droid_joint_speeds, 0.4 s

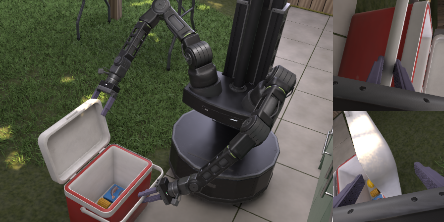R joints -55 -44 -111 122 28 3 91, 404 -552 463, 75 -7 -66, -30 -92 -25, 110. L joints 5 98 15 64 82 23 97, 591 -173 250, 31 -79 -53, -2 -56 83, 23. Torso joints 178. Camera 1562 353 1577, -72 -33 -60, -47 88 7

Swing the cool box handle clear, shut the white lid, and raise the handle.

[0.04, 0.03, 0.07, 0.09, -0.05, -0.04, -0.06, 0.00, 0.00, 0.00, 0.00, 0.00, 0.00, 0.00, 0.00, 0.80, 0.000]
